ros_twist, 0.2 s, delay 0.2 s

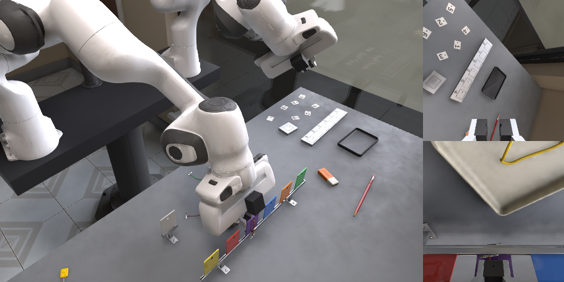R 825 -203 862, 34 -2 -94, 6 100 0, 0. L 716 203 1048, 32 61 -73, 68 39 63, 12. Camera 1052 -575 1458, -51 57 -65, 75 66 0

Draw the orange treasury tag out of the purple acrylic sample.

right_twist: {linear: {x: 0.004, y: -0.004, z: 0.027}, angular: {x: 0.00, y: 0.00, z: 0.00}}
right_gripper: {position: 0.000}
left_twist: {linear: {x: 0.000, y: 0.000, z: 0.000}, angular: {x: 0.00, y: 0.00, z: 0.00}}
left_gripper: {position: 0.012}
